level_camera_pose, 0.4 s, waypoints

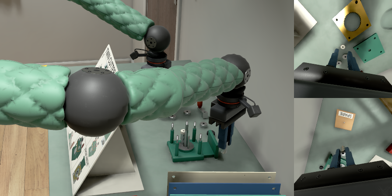R 225 713 1111, 0 100 0, -64 0 -77, 16. L 47 781 1511, 0 100 0, 65 -1 76, 28. Camera 845, 1 46 89, 100 -2 0
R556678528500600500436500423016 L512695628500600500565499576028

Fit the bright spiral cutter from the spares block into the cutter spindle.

R536670558500600500410500456010
